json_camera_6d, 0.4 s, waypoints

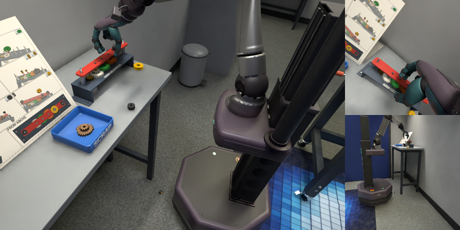R -216 -216 767, -13 72 68, -94 -32 16, 40, tips 15 19 124, 24 74 125, 6 74 125, -10 40 66, -22 39 60. Base. Camera 1357, 10 -73 -68
{"arm": {"position": [-0.216, -0.216, 0.767], "rotation": [-0.329, 0.620, -0.712, -0.936, -0.316, 0.158], "gripper": 0.040, "thumb": [0.015, 0.019, 0.124], "index": [0.024, 0.074, 0.125], "middle": [0.006, 0.074, 0.125], "ring": [-0.010, 0.040, 0.066], "little": [-0.022, 0.039, 0.060]}, "base": [0.000, 0.000, 0.000]}

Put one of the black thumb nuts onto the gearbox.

{"arm": {"position": [-0.143, -0.137, 0.713], "rotation": [-0.157, 0.665, -0.730, -0.982, -0.183, 0.045], "gripper": 0.041, "thumb": [0.015, 0.019, 0.124], "index": [0.024, 0.075, 0.125], "middle": [0.006, 0.074, 0.125], "ring": [-0.010, 0.040, 0.066], "little": [-0.022, 0.039, 0.060]}, "base": [0.000, 0.000, 0.000]}
